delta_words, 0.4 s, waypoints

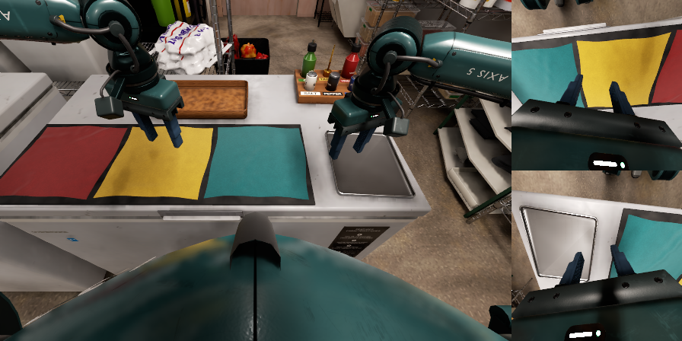R 196 345 327, 0 100 -1, -95 0 -32, 50. L -186 311 328, 0 100 1, -95 0 32, 50. Base. Head 0 52. Camera 1298, 0 79 61, 100 0 0

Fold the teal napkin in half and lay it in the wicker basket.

R left 23 down 13 away 17 cw 29 L right 22 down 19 away 17 ccw 29 B500500500 E500500
